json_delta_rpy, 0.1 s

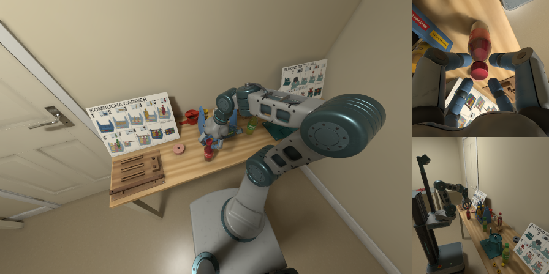R 397 54 182, 10 21 -97, -35 92 17, 45, tips 0 -32 158, 32 0 158, 0 32 157, -32 0 158. Base. Camera 13 149 733, 59 -11 -80, -19 -98 0

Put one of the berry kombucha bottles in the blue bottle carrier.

{"arm": {"position": {"x": -0.1, "y": 0.1, "z": -0.5}}}
